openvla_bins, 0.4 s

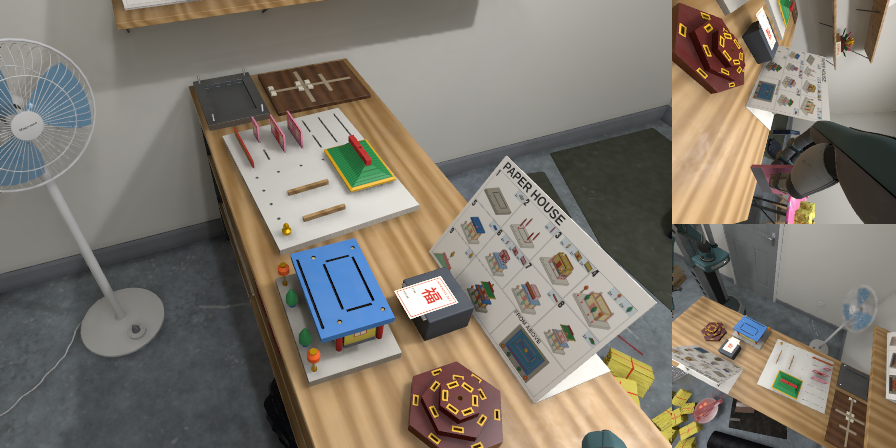R 393 359 676, 58 64 51, 18 -71 68, 2, tips 15 38 125, 24 56 125, 7 55 126. Base. Camera 928, 1 -70 -72

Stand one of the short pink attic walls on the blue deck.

76 93 163 130 108 115 0 128 128 128 128 128 128 128 128 128 128 128 128
